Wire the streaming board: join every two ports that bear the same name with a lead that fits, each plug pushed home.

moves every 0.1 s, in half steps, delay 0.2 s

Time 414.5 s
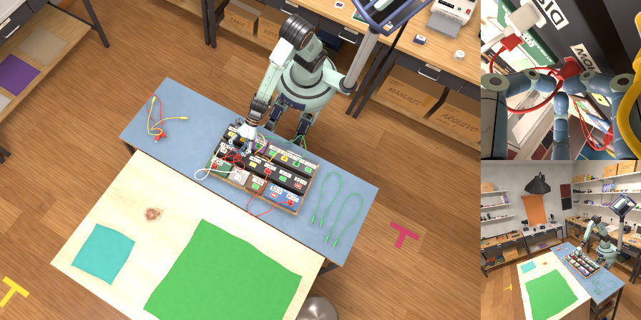C567 R505883418464567435593529479015t500483633i513507631m486508632e556765487

R514452527t500501500
R517438532497500500500
R519432531496500498500
R523438530499498496500
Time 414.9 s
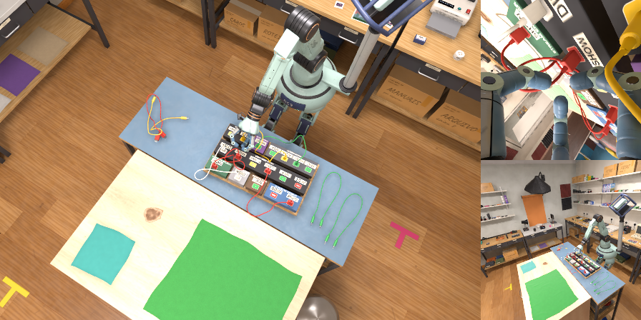C567 R507875422464567435593529479024t500480633i517510633m482510633e562760494

R523446530504498492500
R523452530505500493500
R521448527506500498500
R514444517501500504500
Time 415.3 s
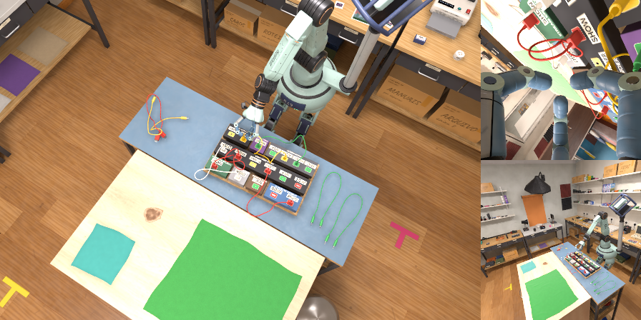C567 R512862429467568434594526479024t500480633i518510633m482510633e575754507

R507444509498500507500
R504464502498500504500
R500486500500500503500
hold
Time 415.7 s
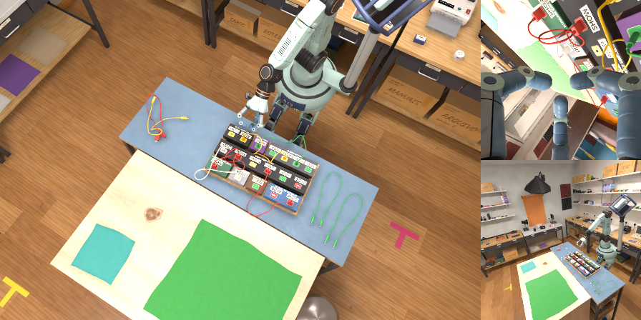C567 R515850434465568435594528479024t500480633i518510633m482510633e586752518

hold
hold
hold
R502502499
hold
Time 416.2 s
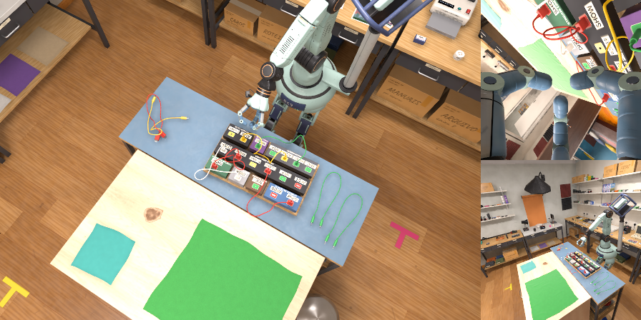C567 R515849434464567435593529479024t500480633i518510633m482510633e587752519

hold
hold
B500499500
B500496500
B500491500
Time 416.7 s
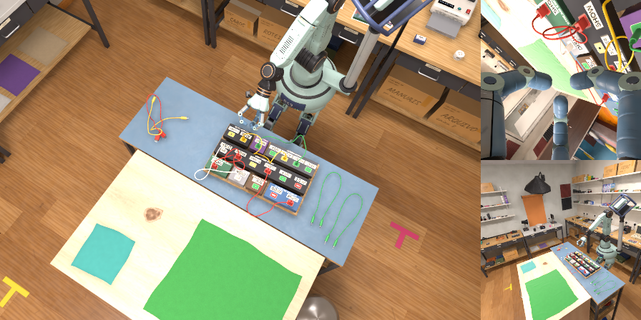C567 R516849434465567435593529479024t500480633i518510633m482510633e587752519

B500485500
B501480500
B501476500
B501473500
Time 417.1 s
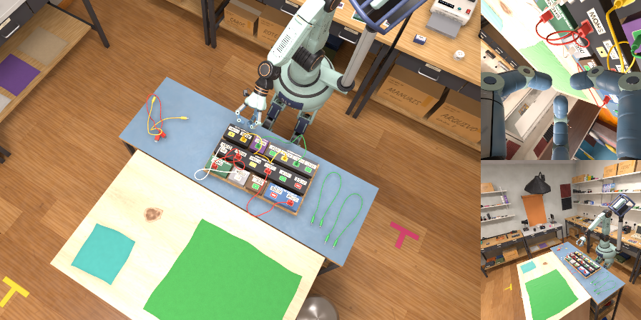C567 R512849436464567435593529479024t500480633i518510633m482510633e584752521

B500470500
B500467500
B501464500
B501463500
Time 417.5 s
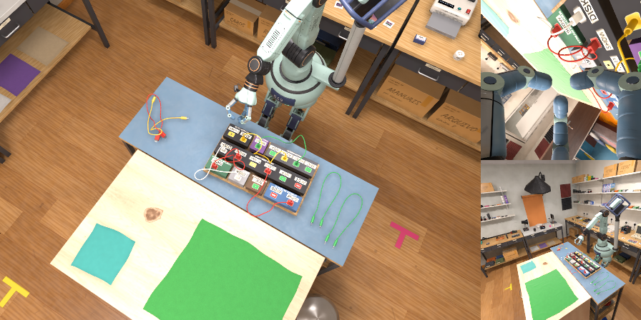C567 R501849442464567435593529479024t500480633i518510633m482510633e574752526

B501463500
B501463500
B501463500
B501465500
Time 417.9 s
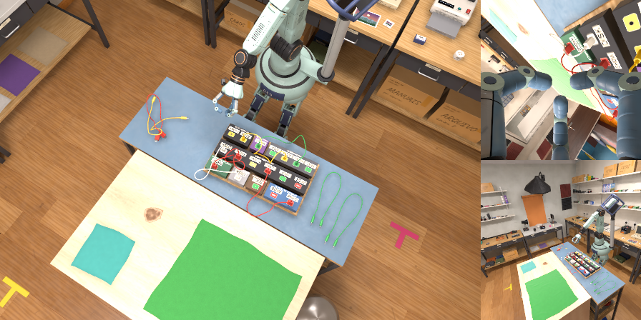C567 R487849450465567435593529479024t500480633i518510633m482510633e560752534

B501468500
B501471500
B500474500
B500477501
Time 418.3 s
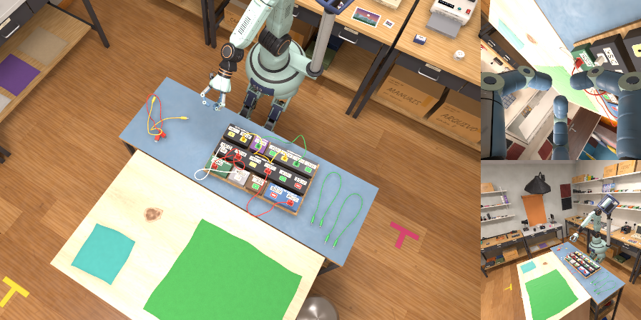C567 R474849458465567435593529479024t500480633i518510633m482510633e547752542

B500481501
B501486500
B501492499
hold
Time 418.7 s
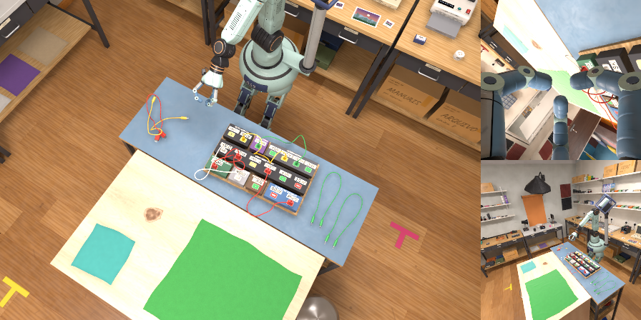C567 R466849462465567435593529480024t500480633i518510633m482510633e538752547

hold
hold
hold
hold
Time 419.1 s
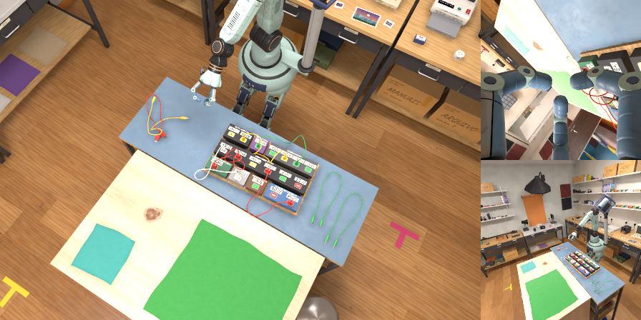C567 R465849463465567435593529479024t500480633i518510633m482510633e537752548

R493490508505500509500
R487480515509500518500
R478486517516500523500
R470498516523498526500
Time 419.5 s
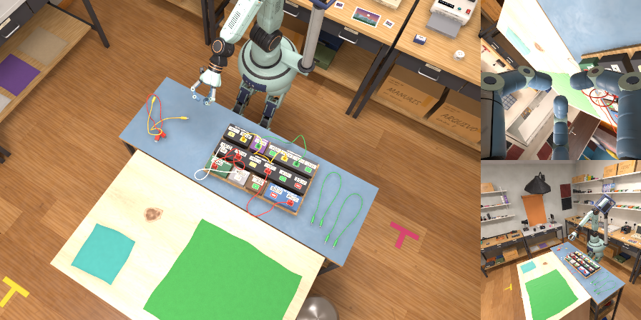C567 R465848463463567436593532480024t500480633i518510633m482510633e537752549

R462506517527498525500
R460510516528500523500
R460512516532500521500
R460514516535500518500
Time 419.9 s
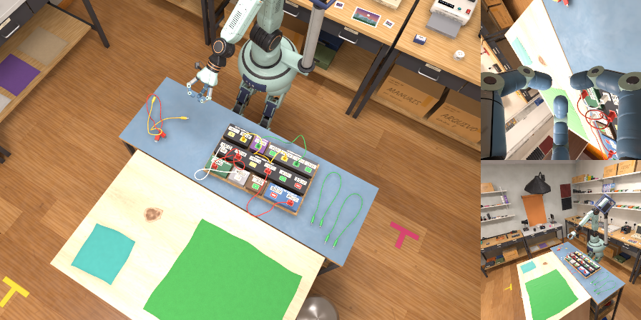C567 R457847468450569447584552489024t500480633i518510633m482510633e537752549

R460518516535500513500
R460520514536498510500
R457520513537498509500
R457520513538500506500
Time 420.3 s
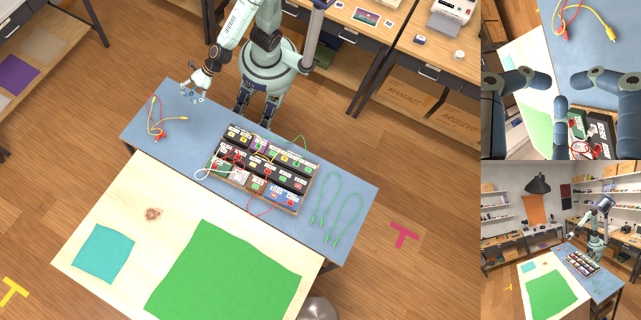C567 R448851472442573465577563504024t500480633i518510633m482510633e532752544

R457522513537500504500
R457522513538498503500
R455524515538498500500
R457524513536500497500
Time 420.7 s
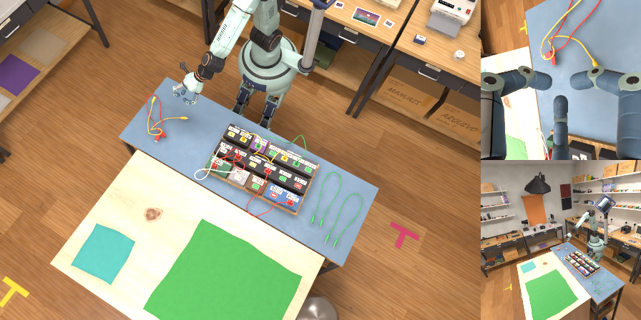C567 R438856475439578485575563522024t500480633i518510633m482510633e524754535

R457526513536500494500
R455528515538500493500
R455530515535500490500
R454530513534500488500
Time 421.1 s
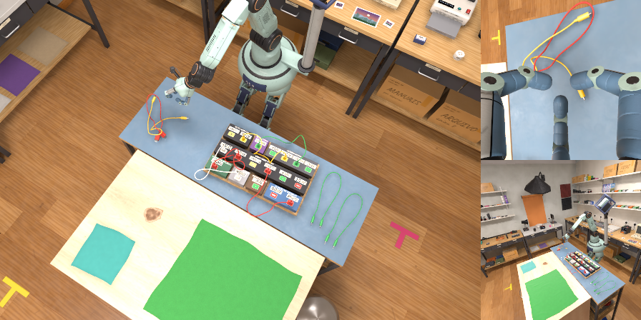C567 R429861479441581507576552539024t500480633i518510633m482510633e515758525

R453532514535500486500
R453532514532500483500
R451534515530500479500
R451536518528500478500
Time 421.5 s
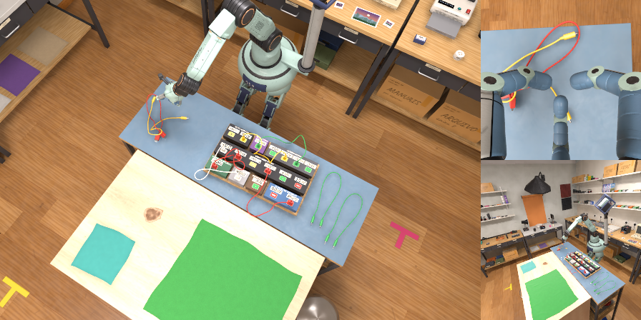C567 R419868483450582528580532550024t500480633i518510633m482510633e503766515

R451540518526500475500
R450542517525500473500
R450544517521500471500
R449546519517500469500
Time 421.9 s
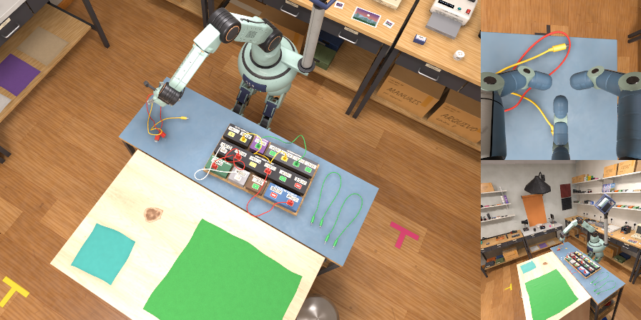C567 R409876487465582545584506554024t500480633i518510633m482510633e489779507

R453552521513500467500
R458554520510500467500
R471546518506500478500
R486532511501500489500
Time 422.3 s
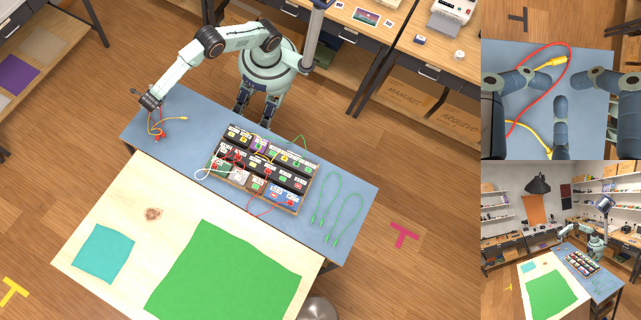C567 R400885491483582554583482553024t500480633i518510633m482510633e474797502

R497514505
hold
hold
hold
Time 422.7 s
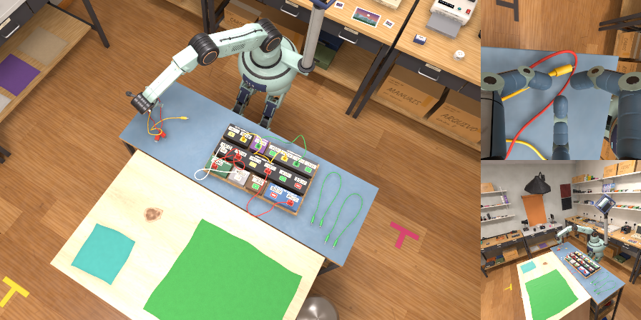C567 R396892493492582556580471553024t500480633i518510633m482510633e468808502

hold
R497516512503498500500
R496534524
R496544524
R498544517
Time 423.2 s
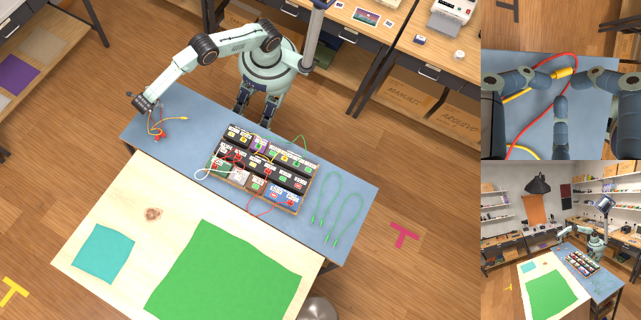C567 R396895495492582557580471553024t500480633i518510633m482510633e467808502

R499534508
R500520503
Rt500504501i495497500m504497500
Rt500504501
